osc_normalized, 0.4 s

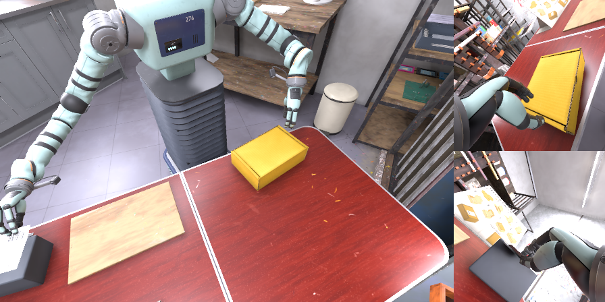R 381 -696 82, 78 -25 -57, 54 -17 82, 0, tips 13 33 104, 18 44 106, 3 45 105. L 524 168 133, -5 -7 -100, -83 56 0, 40, tips 13 -13 104, 18 -65 106, 4 -66 105. Base. Camera 905 -314 636, -57 34 -75, 55 83 -5

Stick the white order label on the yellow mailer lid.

[-0.091, 0.029, 0.321, 0.000, 0.000, 0.000, 1.00, 0.000, 0.000, 0.000, 0.000, 0.000, 0.000, 0.000, 0.000, 0.000, -0.002, -0.001, 0.001, 0.000, 0.000, 0.000, 0.02, 0.000, 0.000, 0.000, 0.000, 0.000, 0.000, 0.000, 0.000, 0.000, 0.000, 0.000, 0.000]
